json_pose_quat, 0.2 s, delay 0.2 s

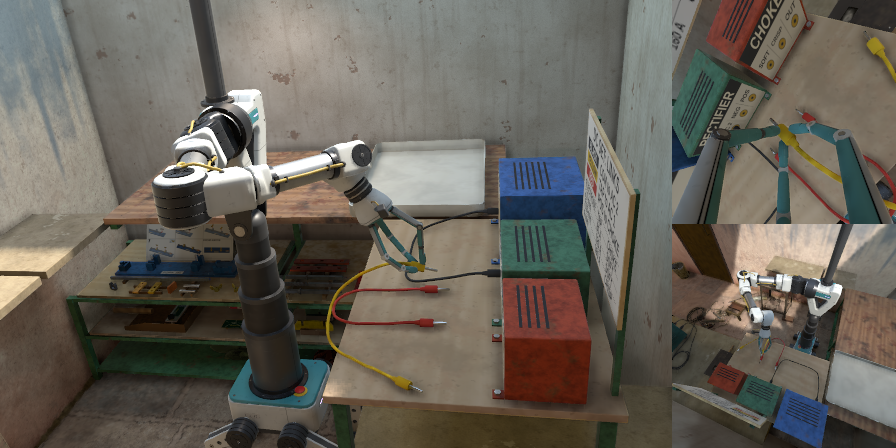R 524 -283 153, 53 3 -85, -84 -6 -53, 16, tips 0 -13 198, 14 7 199, -13 6 199. Base. Camera 723 -1508 867, -26 86 -43, 96 24 -11
{"arm": {"position": [0.524, -0.283, 0.153], "rotation": [0.200, -0.702, 0.656, -0.192], "gripper": 0.016, "thumb": [0.000, -0.013, 0.198], "index": [0.014, 0.007, 0.199], "middle": [-0.013, 0.006, 0.199]}, "base": [0.000, 0.000, 0.000]}

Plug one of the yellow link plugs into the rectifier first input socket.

{"arm": {"position": [0.564, -0.173, 0.116], "rotation": [0.246, -0.682, 0.647, -0.237], "gripper": 0.020, "thumb": [0.000, 0.006, 0.191], "index": [-0.019, -0.010, 0.183], "middle": [0.018, -0.009, 0.184]}}
